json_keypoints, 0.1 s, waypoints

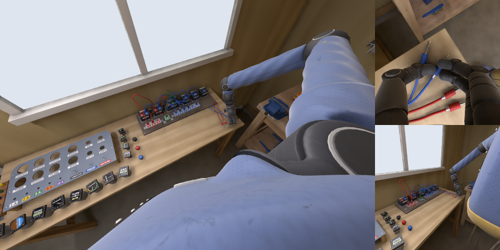R 524 -627 9, -25 -30 -92, -85 53 6, 5, tips 0 -16 158, 15 9 159, -15 15 160. Base. Head -24 57. Camera 121 -38 872, 50 -22 -84, -40 -92 0
{"arm": {"points": [554.0, -591.9, 119.8, 534.5, -634.0, 8.5, 513.6, -620.9, 9.9], "thumb": [0.0, -15.5, 158.1], "index": [15.2, 8.8, 159.1], "middle": [-15.2, 14.5, 159.7]}, "base": [0.0, 0.0, 0.000], "head": [-0.411, 0.988]}

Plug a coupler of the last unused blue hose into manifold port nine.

{"arm": {"points": [553.8, -591.5, 118.6, 532.2, -632.4, 7.4, 515.2, -621.8, 8.6], "thumb": [0.0, -6.0, 153.9], "index": [15.2, 3.8, 156.1], "middle": [-15.2, 5.3, 155.7]}, "head": [-0.409, 0.987]}
